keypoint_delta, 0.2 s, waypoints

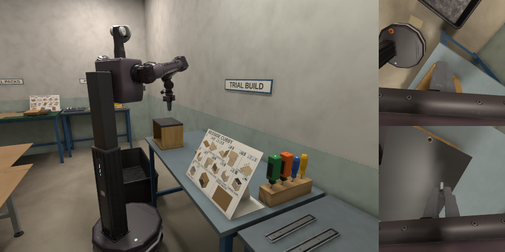R -175 269 1680, 0 100 -1, 58 0 81, 8. L -462 190 1811, 0 100 0, 58 0 81, 0. Base. Camera 556, 0 24 97, 100 0 0

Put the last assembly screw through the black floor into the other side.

R456500518504501508495501495 L500500500 B500500500
